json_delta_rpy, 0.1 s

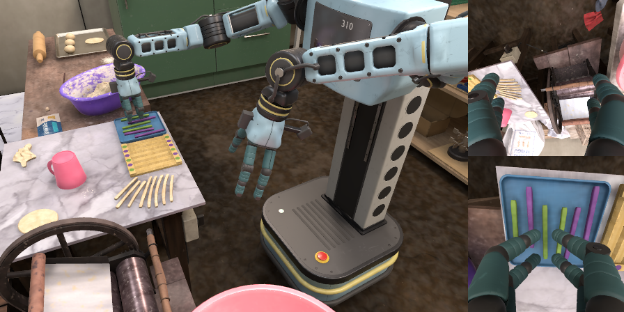R 562 -406 651, 0 1 -100, 2 100 1, 13, tips 19 -14 132, 19 15 132, -19 15 132, -19 -15 132. L 471 171 800, 31 -13 -94, 38 92 0, 112, tips 19 66 131, 19 -66 131, -19 -66 131, -19 66 131. Base. Camera 749 654 1259, -37 -70 -61, -88 47 -1

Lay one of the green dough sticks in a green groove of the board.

{"right": {"grip": 0.07, "thumb": {"thumb_x": 0.0, "thumb_y": -4.0, "thumb_z": 1.0}, "index": {"index_x": 0.0, "index_y": 3.3, "index_z": 2.3}, "middle": {"middle_x": 0.0, "middle_y": 3.3, "middle_z": 2.3}, "ring": {"ring_x": 0.0, "ring_y": -3.3, "ring_z": 2.3}}}
